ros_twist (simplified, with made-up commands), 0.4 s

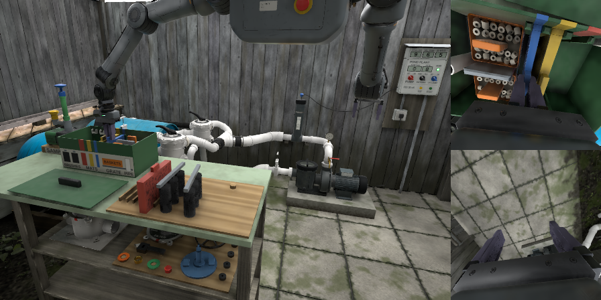R 582 -279 1080, 0 0 -100, 0 100 0, 94. L -32 782 979, 0 -1 -100, -19 98 -1, 11. Base. Camera -906 -223 1373, 85 40 -35, 43 -90 2

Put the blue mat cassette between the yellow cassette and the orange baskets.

right_twist: {linear: {x: 0.000, y: 0.000, z: 0.000}, angular: {x: 0.00, y: 0.00, z: 0.00}}
right_gripper: {position: 0.094}
left_twist: {linear: {x: 0.000, y: 0.000, z: -0.002}, angular: {x: 0.00, y: 0.00, z: 0.00}}
left_gripper: {position: 0.026}
cmd_vel: {linear: {x: 0.000, y: 0.000}, angular: {z: 0.000}}
